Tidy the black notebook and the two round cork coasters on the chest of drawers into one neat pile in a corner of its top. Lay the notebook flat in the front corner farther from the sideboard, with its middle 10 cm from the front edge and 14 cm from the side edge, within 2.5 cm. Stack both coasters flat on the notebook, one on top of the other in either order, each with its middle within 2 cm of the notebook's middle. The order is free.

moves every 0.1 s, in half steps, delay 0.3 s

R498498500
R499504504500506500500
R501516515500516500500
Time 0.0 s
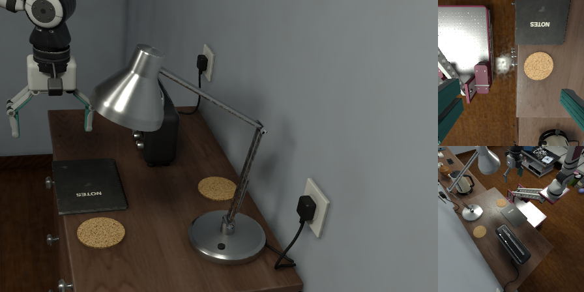C529 R439641496500600500595500531120e353568503

R504530526500524500500
R504538532500530500500
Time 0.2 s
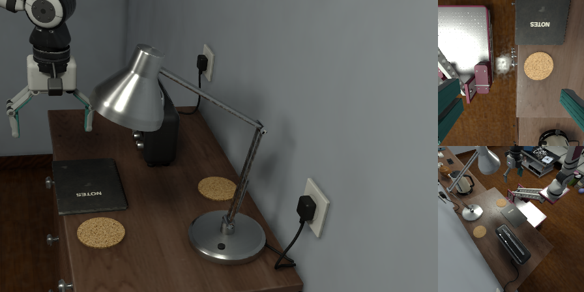C529 R439641496500600500595500531120e353567503

R504542534500534500500
R505542536500536500500
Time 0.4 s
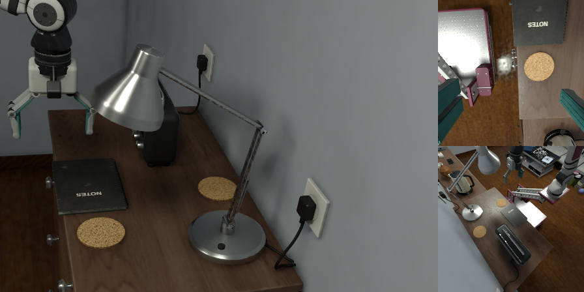C529 R439644498500600500597500523120e353568504

R505542536500536500500
R503542536500536498500
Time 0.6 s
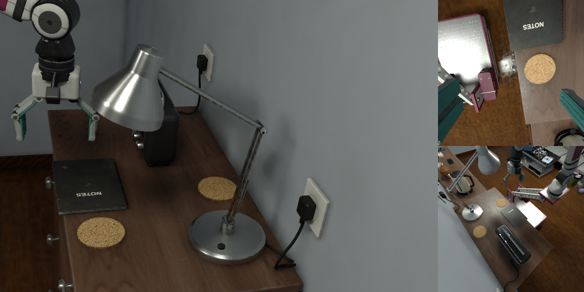C529 R440649502500600500599500511120e355568505

R504542534500536498500
R506544534500536500500
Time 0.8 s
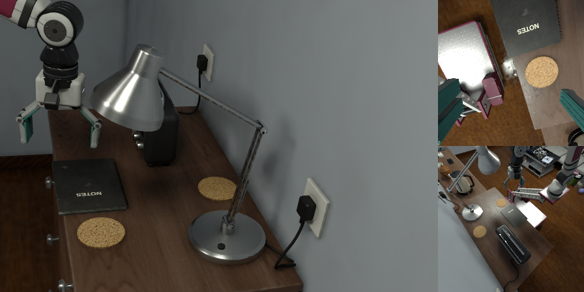C529 R441654506499600500600501497120e356569507

R505542536500536500500
R503542536500536500500
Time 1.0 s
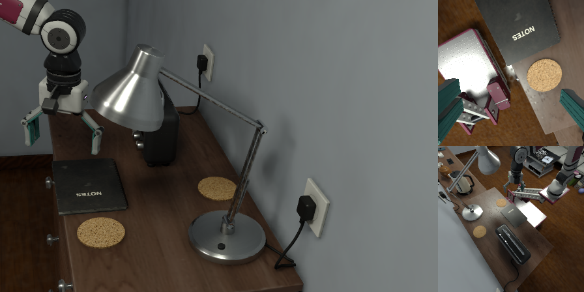C529 R442659510500600500599500483120e358570509

R504542534500534500500
R505542536500536500500
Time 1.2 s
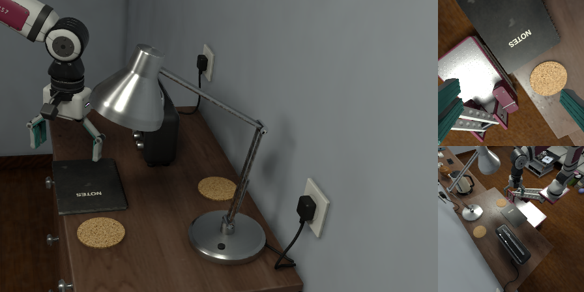C529 R443664514500600500595500470120e360571512

R505542536500536498500
R504542534500536498500
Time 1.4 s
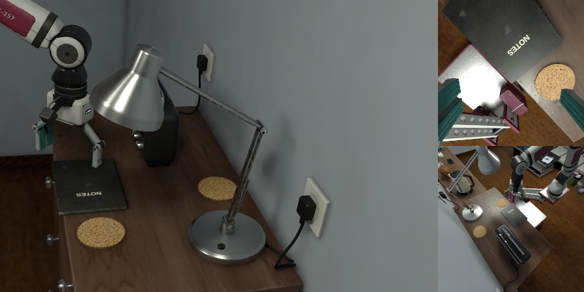C529 R443669518500600500590500457120e362573514

R503542536502536500500
R503542536502534500500
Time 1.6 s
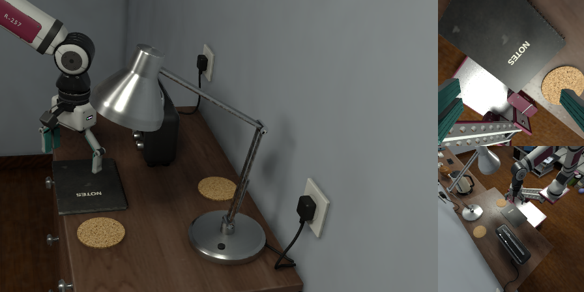C529 R444674522500600500583500445120e365575517

R506542534500534498500
R503544536500536500500
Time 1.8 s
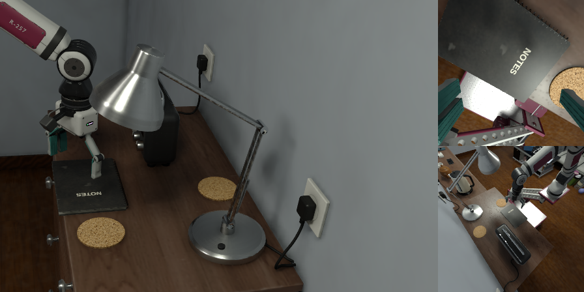C529 R444679526500600500575500434120e366577520

R503536530500530500500
R502526523500522498500
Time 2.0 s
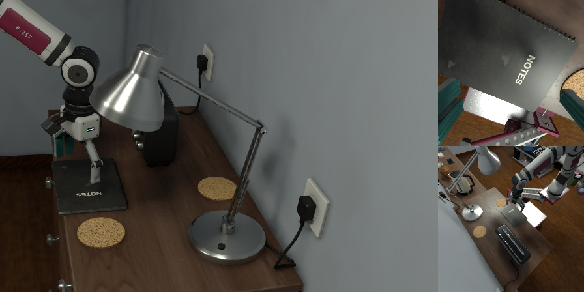C529 R445684530500600500566500424120e369579523

R501514515500514498500
R499504504500506500500
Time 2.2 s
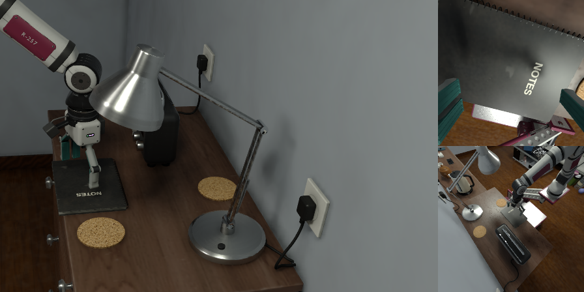C529 R446689534499600500555500416120e371582527

hold
hold
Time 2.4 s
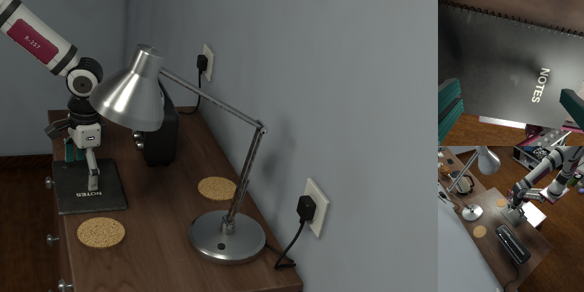C529 R446692537500600500548500412120e372583529

hold
hold
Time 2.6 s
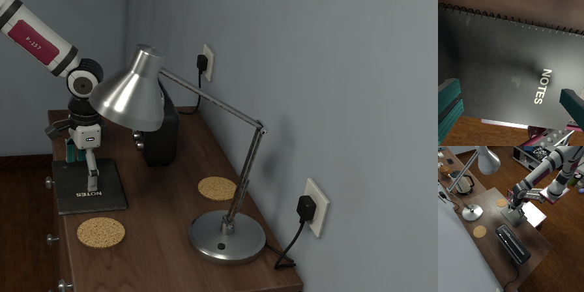C529 R446692537500600500547500412120e373584530

R499496498
R499494498
R499494498
R499494498
hold
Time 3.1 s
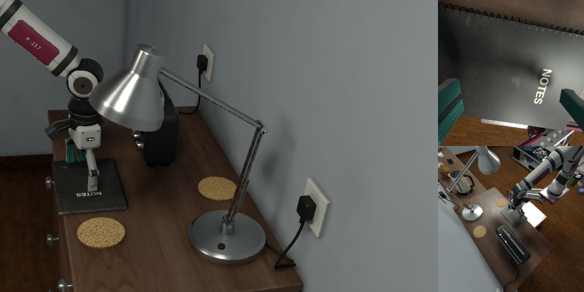C529 R446692537500600500547500412120e373584530

hold
R505510503
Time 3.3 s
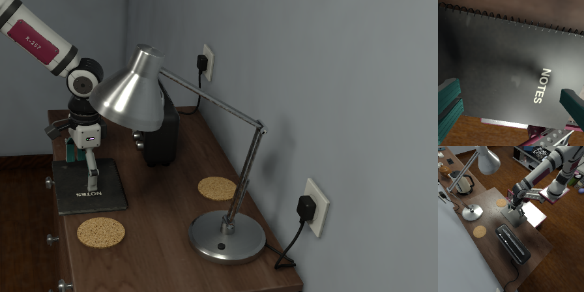C529 R446692537500600500547500412120e372584530

R511520507
R509522504
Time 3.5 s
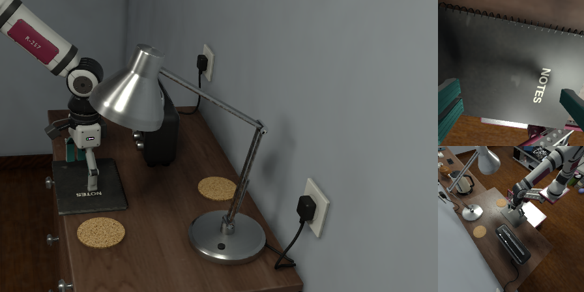C529 R446691537500600500547500412120e372584530

R506518501
R502516500
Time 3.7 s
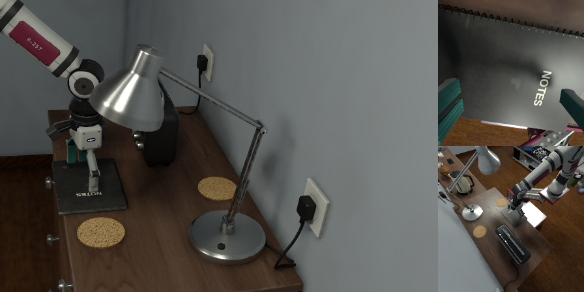C529 R447693537500600500547500412120e373584530

R500512500
hold
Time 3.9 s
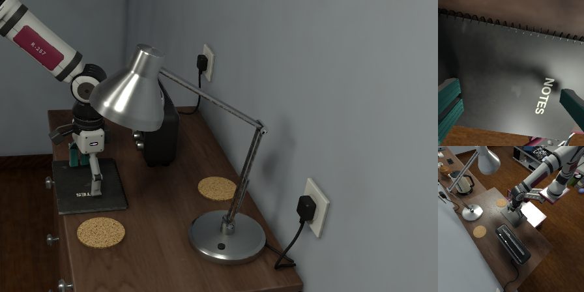C529 R448696538500600500547500412120e375586531

hold
R497504514
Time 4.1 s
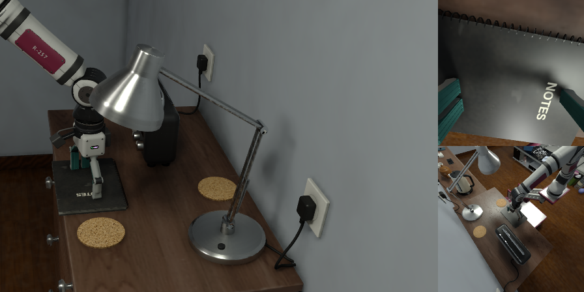C529 R449697538500600500547500412120e376588531

R492504531
R487504554
R482504566
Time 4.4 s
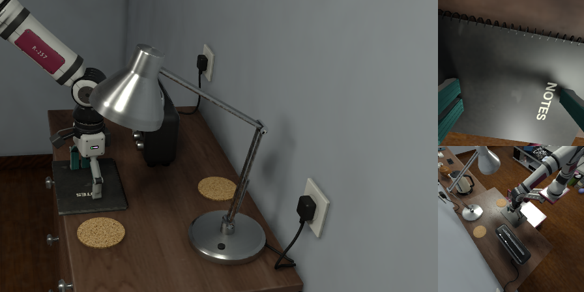C529 R449697538500600500547500412120e376588531

R481504576
R480504582
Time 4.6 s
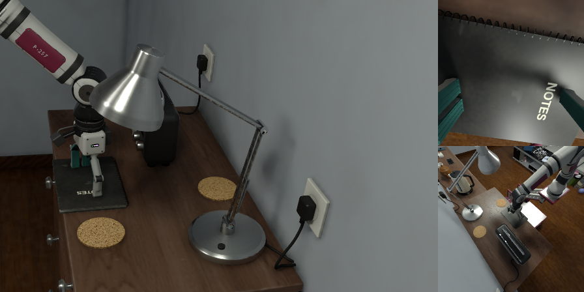C529 R448697541500600500547500412120e376588533

R480504582
R479504583
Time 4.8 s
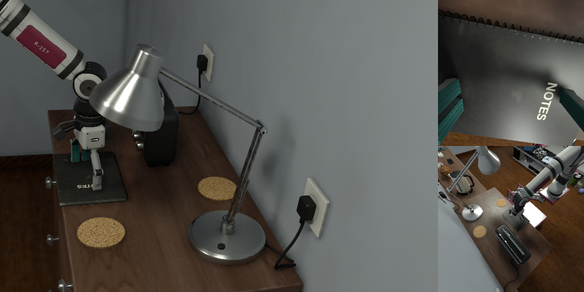C529 R447697548500600500547500412120e375588536

R480504582
R479504583
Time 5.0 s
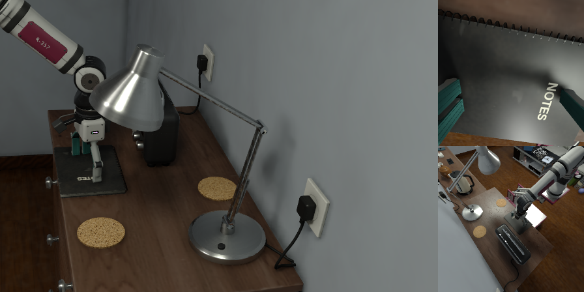C529 R445698557500600500547500412120e373589540

R480502582
R479502583
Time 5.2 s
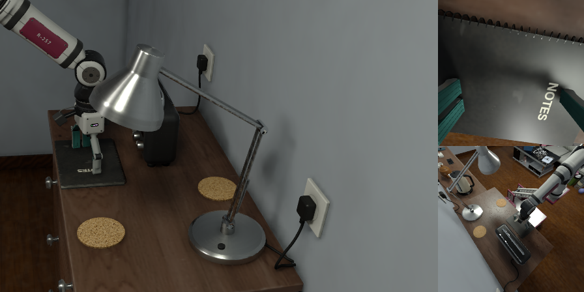C529 R444698565500600500547500412120e372590544

R480502582
R480502582
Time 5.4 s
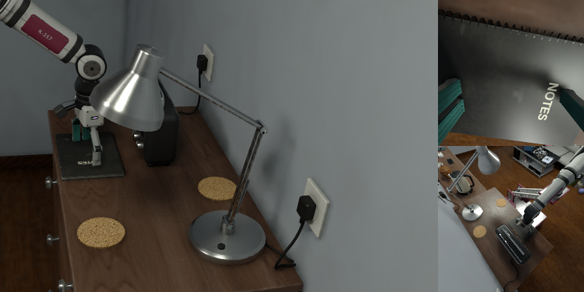C529 R442698574500600500547499412120e371592548

R481502578
R483502568
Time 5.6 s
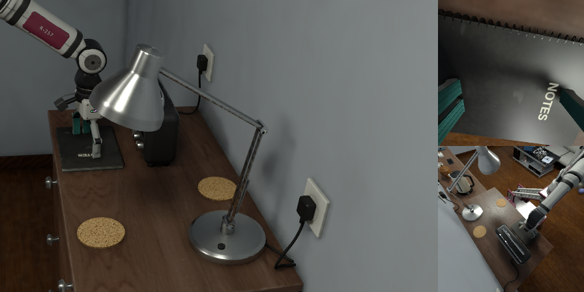C529 R440698583500600500547499412120e370594552

R485502554
R489502534
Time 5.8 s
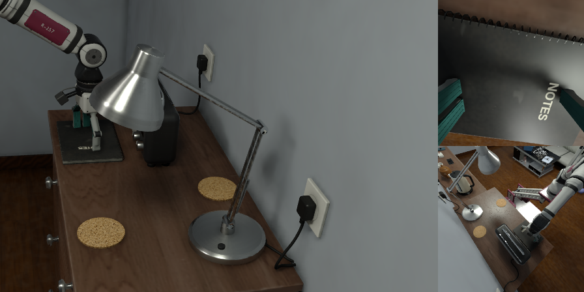C529 R438698592500600500547499412120e369596557

R491502518
hold
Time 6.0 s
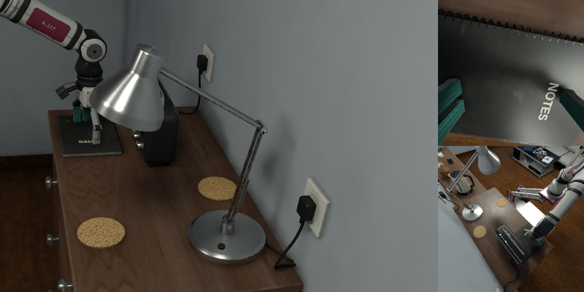C529 R437697599500600500547499412120e368599560

hold
R499484498502502499500
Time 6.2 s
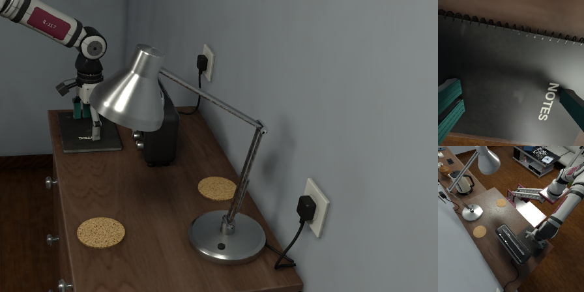C529 R436697603500600500547499412120e368600562

R500466492503504497500
R507454463503506495500
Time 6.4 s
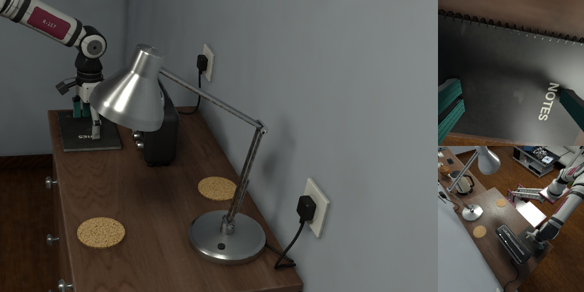C529 R436697604500600500547500412120e368600562

R514454435504508493500
R522468413504510491500
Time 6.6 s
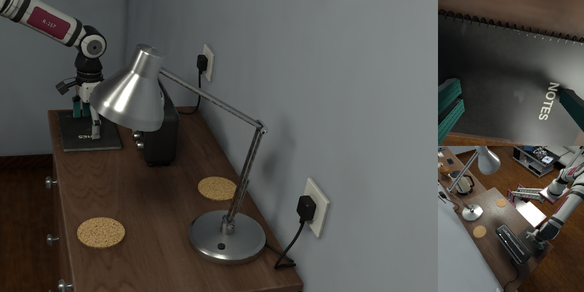C529 R436697604501600500547500412120e367600562

R524486403504510491500
R525496397504510491500
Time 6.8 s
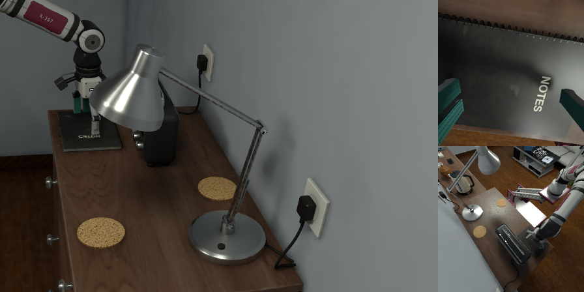C529 R437692601503600501545500411120e366596559

R525496399504508491500
R525494399504508493500
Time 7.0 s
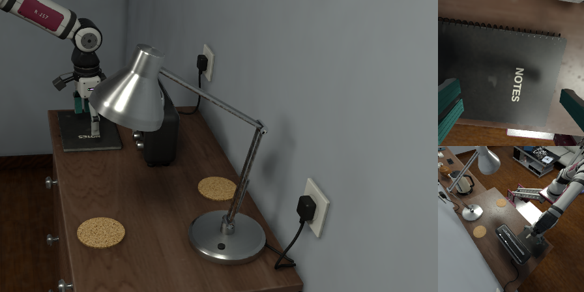C529 R439689592506600503541500409120e364590554

R525496397504510493500
R525496397502510490500
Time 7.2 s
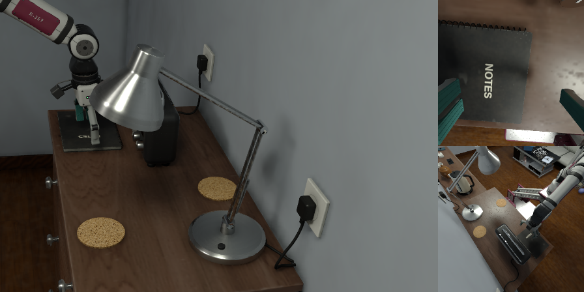C529 R442689581510599504538500407120e364586549

R525496399502510490500
R525496399504510491500
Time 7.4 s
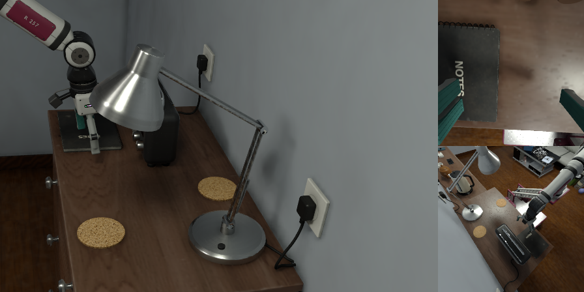C529 R444689570513599505535501406120e364584544

R525496399504508491500
R525496399502508492500
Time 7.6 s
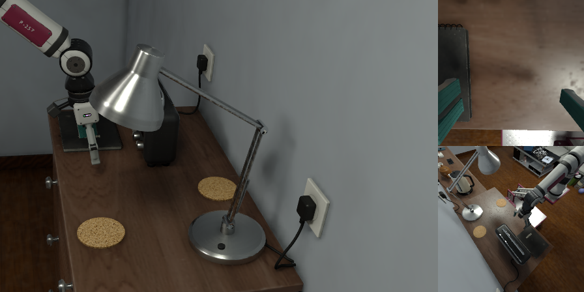C529 R447689559516598506532501405120e365581539

R525496397502510492500
R525496399504510491500
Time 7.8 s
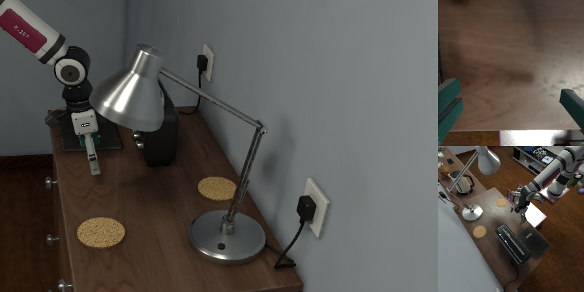C529 R450689547520598507528501404120e366580533

R525498399504510491500
R525504399504510491500
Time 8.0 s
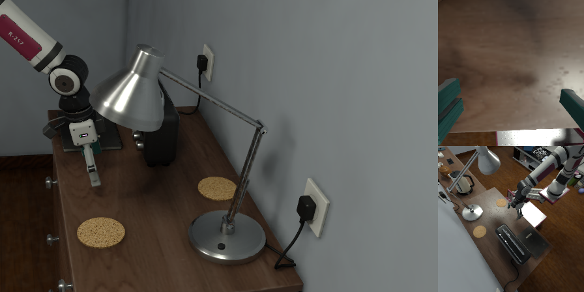C529 R453689536523597507525501403120e367579528

R525512399504508491500
R523518407502508490500
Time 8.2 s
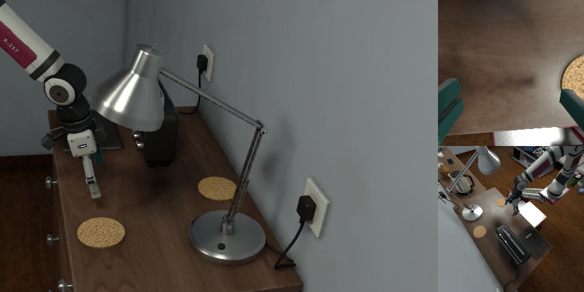C529 R456688525527596508521502402120e368578522

R520520418502508492500
R513516439503506495500
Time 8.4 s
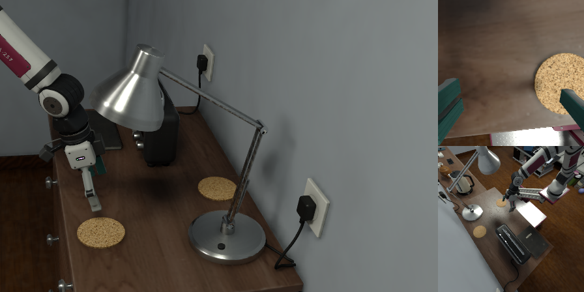C529 R458689515530595508518503402120e370578516

R508510461501504496500
R503502480
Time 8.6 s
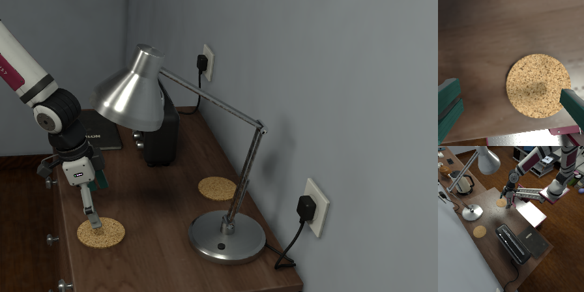C529 R461691504534594509515504401120e372580510

R501498496
hold
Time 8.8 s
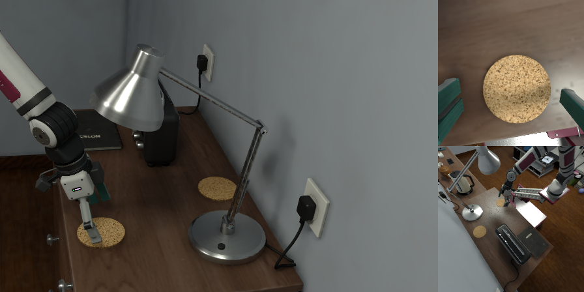C529 R463694497536593509513505401120e374581505

hold
R515508508
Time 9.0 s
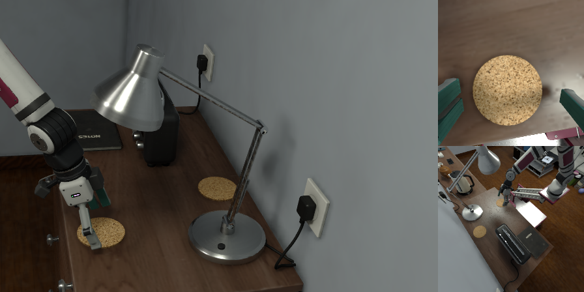C529 R463694495536593508512504401120e375582504

R529518515502500499500
R524516512
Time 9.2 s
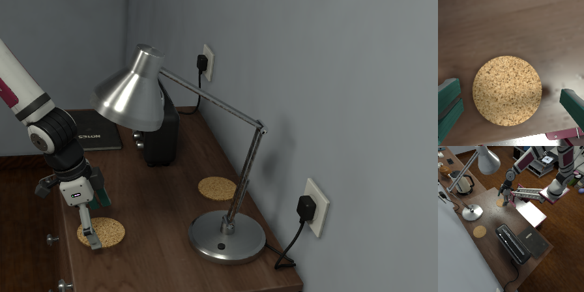C529 R463694495536593508512504401120e375582504

R510504502
R502500500500500500500
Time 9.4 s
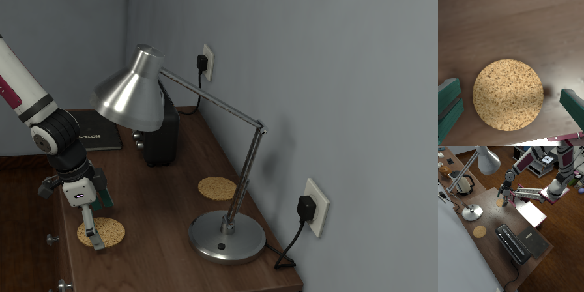C529 R466696496536593508512504401120e376582504

R500498500
hold
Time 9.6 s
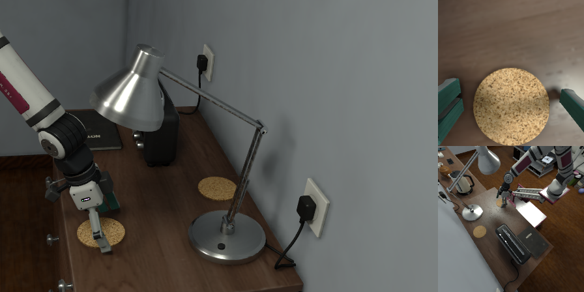C529 R468697497537593509512505401120e379585504

R498496500500500500474
R498496500
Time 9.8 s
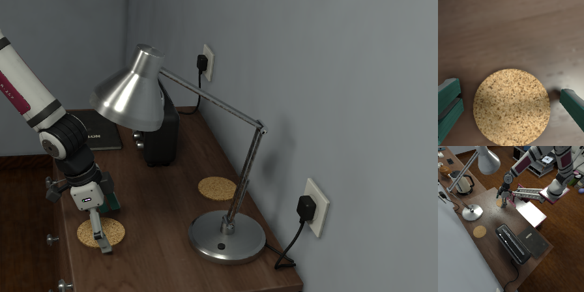C529 R468698497537593509512505401120e379585505

hold
hold
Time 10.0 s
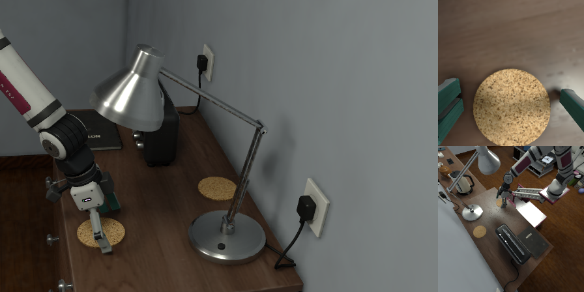C529 R468698497537593509512505401120e379585505

R499502504500500500494
hold
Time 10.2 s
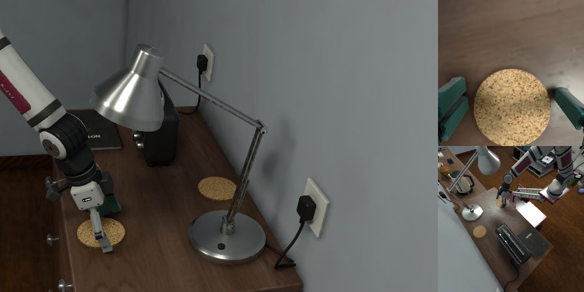C529 R468697497537593509512505401101e379585505

R498500500
R497488497
